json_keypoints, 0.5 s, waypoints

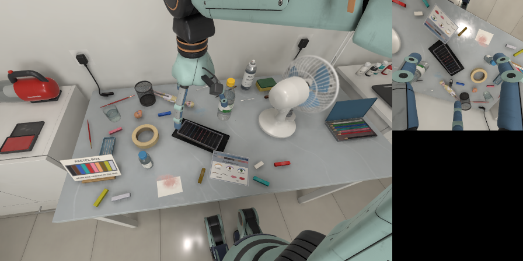R 366 148 299, -2 -1 -100, 16 99 -1, 142, tips 0 -82 146, 70 40 147, -71 41 147. Base. Head -10 56. Camera 54 197 635, 55 -10 -83, -17 -98 0
{"arm": {"points": [369.2, 148.4, 418.9, 352.9, 67.8, 299.7, 379.6, 227.7, 298.2], "thumb": [0.0, -82.2, 146.3], "index": [70.5, 40.5, 146.8], "middle": [-70.9, 41.1, 147.0]}, "base": [0.0, 0.0, 0.000], "head": [-0.176, 0.976]}

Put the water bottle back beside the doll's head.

{"arm": {"points": [391.8, 123.3, 413.9, 368.3, 54.9, 294.1, 416.2, 190.7, 293.8], "thumb": [0.0, -68.9, 147.0], "index": [59.8, 34.6, 146.9], "middle": [-60.9, 35.1, 147.0]}, "base": [0.0, 0.2, 0.000]}
